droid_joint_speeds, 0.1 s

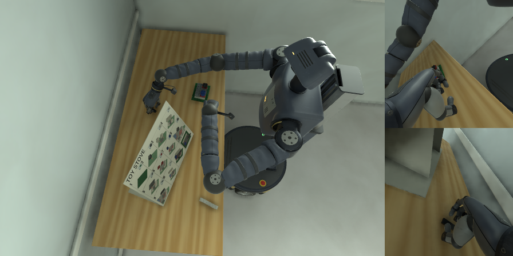R joints 70 6 -63 38 81 -59 -39, 704 -15 18, 0 0 -100, 49 87 0, 11, tips 17 29 106, 18 65 108, 6 43 74, -10 40 66, -21 39 60. L joints 82 39 -87 122 92 -55 -15, 370 8 103, 0 0 -100, 9 100 0, 13, tips 18 -26 106, 18 -66 107, 7 -43 74, -10 -41 66, -22 -39 60. Torso joints 552. Base. Camera 429 631 1186, 3 -43 -90, -99 -14 4

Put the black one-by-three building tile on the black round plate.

[-0.08, -0.04, 0.02, -0.10, -0.01, 0.08, -0.10, 0.89, 0.000, 0.000, 0.000, 0.000, 0.000, 0.000, 0.000, 0.000, 0.000, 0.000, 0.000, 0.000, 0.000, 0.000, 0.000, 0.00, 0.00, 0.00, 0.01, 0.00, 0.00, 0.01, 0.86, 0.000, 0.000, 0.000, 0.000, 0.000, 0.000, 0.000, 0.000, 0.000, 0.000, 0.000, 0.000, 0.000, 0.000, 0.000, 0.000, 0.000, 0.000, 0.00]
